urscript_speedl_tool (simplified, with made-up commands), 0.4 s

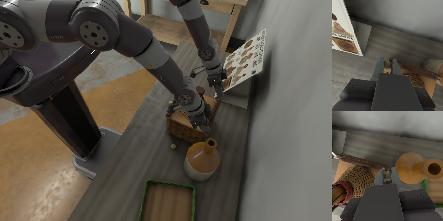R 176 568 352, 48 88 0, -3 1 -100, 22. L 273 573 540, 46 88 -14, -30 1 -96, 23. Base. Camera 766, 3 80 60, 100 -4 0

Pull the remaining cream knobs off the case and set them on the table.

right: speedl(in_tool([-0.148, 0.101, -0.054, -0.09, 0.00, 0.16]), a=5)
right: rq_move(254)
left: speedl(in_tool([-0.057, -0.116, 0.048, 0.08, 0.00, -0.17]), a=5)
left: rq_move(254)
set_base([0.000, 0.000, 0.000])
